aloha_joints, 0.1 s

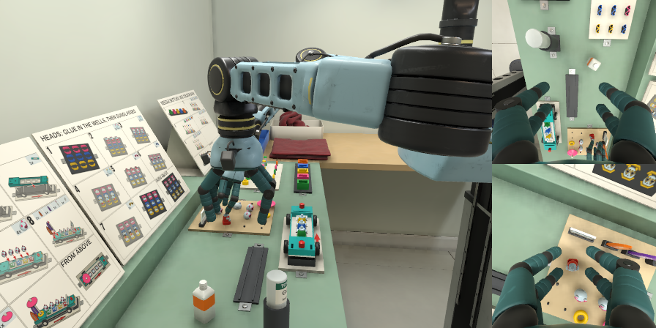R joints 104 22 -127 87 -90 45 -45, 569 -82 69, 31 12 -94, 38 -93 0, 34, tips 18 -25 131, 19 25 131, -19 25 131, -19 -25 131. L joints 103 61 -98 109 -83 91 48, 453 259 202, 0 0 -100, 100 2 0, 69, tips 19 43 131, 19 -43 131, -19 -43 131, -19 43 131. Torso joints 673. Base. Camera 345 814 450, 16 -95 -28, -99 -16 -1
[1.805, 1.069, -1.714, 1.902, -1.445, 1.590, 0.845, 0.62, 0.019, 0.043, 0.131, 0.019, -0.043, 0.131, -0.019, -0.043, 0.131, -0.019, 0.043, 0.131, 1.807, 0.381, -2.219, 1.525, -1.569, 0.777, -0.788, 0.30, 0.018, -0.025, 0.131, 0.019, 0.025, 0.131, -0.019, 0.025, 0.131, -0.019, -0.025, 0.131, 0.673, 0.000, 0.000, 0.000]

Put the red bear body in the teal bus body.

[1.805, 1.069, -1.714, 1.903, -1.445, 1.590, 0.845, 0.62, 0.019, 0.043, 0.131, 0.019, -0.042, 0.131, -0.019, -0.043, 0.131, -0.019, 0.043, 0.131, 1.813, 0.371, -2.229, 1.534, -1.601, 0.773, -0.705, 0.30, 0.018, -0.025, 0.131, 0.019, 0.025, 0.131, -0.019, 0.025, 0.131, -0.019, -0.025, 0.131, 0.673, 0.000, 0.000, 0.000]
